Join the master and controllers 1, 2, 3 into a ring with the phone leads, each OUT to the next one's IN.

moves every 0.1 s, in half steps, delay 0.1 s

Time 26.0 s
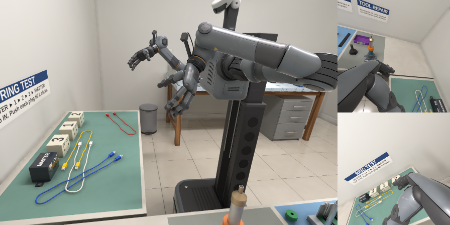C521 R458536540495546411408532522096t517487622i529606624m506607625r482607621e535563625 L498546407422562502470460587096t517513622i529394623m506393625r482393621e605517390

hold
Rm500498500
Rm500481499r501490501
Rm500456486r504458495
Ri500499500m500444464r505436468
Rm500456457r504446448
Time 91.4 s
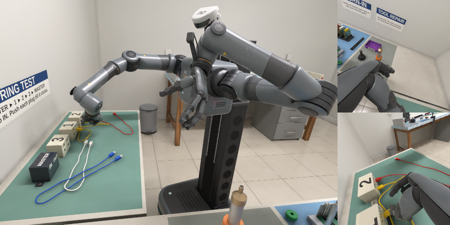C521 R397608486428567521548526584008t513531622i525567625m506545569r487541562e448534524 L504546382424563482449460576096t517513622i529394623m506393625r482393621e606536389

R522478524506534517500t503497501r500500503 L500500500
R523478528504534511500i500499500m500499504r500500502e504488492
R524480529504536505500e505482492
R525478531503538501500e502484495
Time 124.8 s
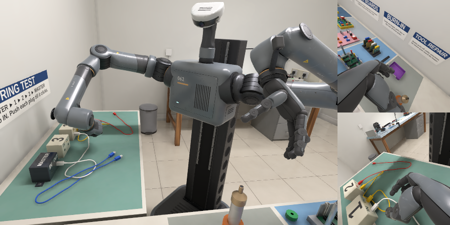C521 R410604455434557549572530563016t516524624i526569625m506544575r487541567e422526485 L556546347441562449420460545096t517513622i529394623m506393625r482393621e644536399

R524498467499536498500
R523500470501536497500
R523500470501536497500
R523502470502536499500
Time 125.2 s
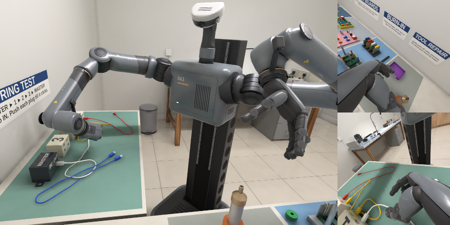C521 R416604448451557565587529541016t516524624i526569625m506544575r487541567e423529477 L556546346441562449420460545096t517513622i529394623m506393625r482393621e644536399

R523502470502536499500
R523504470499536498500
R523506470499536498500
R522508473499536498500
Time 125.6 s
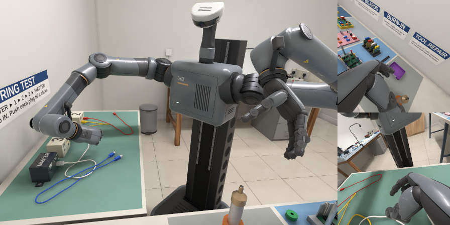C521 R421604442471557577595527515016t516524624i526569625m506544575r487541567e424535473 L556546346441562449420460545096t517513622i529394623m506393625r482393621e644536399

R522508473499538498500
R522508474495536498500
R523510476490534497500
R520508480486534497500
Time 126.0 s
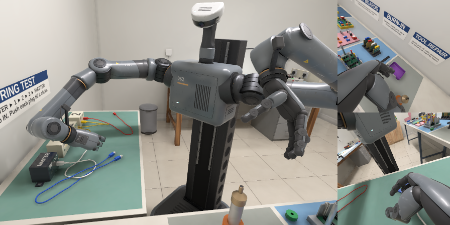C521 R427606435495558581596526488016t516524624i526569625m506544575r487541567e424540473 L556546346441562449420460545096t517513622i529394623m506393625r482393621e644536399

R519510482484532497500
R518510485480532499500
R518514487478532500500
R519516489479532501500
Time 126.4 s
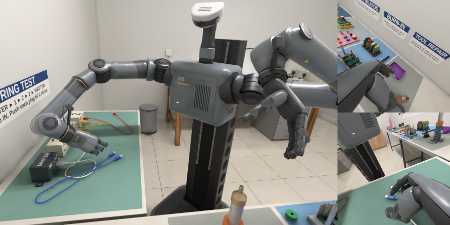C521 R432609431515567572590521462016t516524624i526569625m506544575r487541567e422541480 L556546346441562449420460545096t517513622i529394623m506393625r482393621e644536399

R518520491482532503500
R514522497485528501500
R511522500489526500500
R510522503494520500500
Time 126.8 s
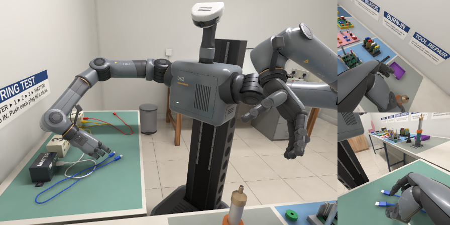C521 R437613428529576558578516439016t516524624i526569625m506544575r487541567e419541491 L556546346441562449420460545096t517513622i529394623m506393625r482393621e644536399

R507520506498512501500
R504512505
hold
hold
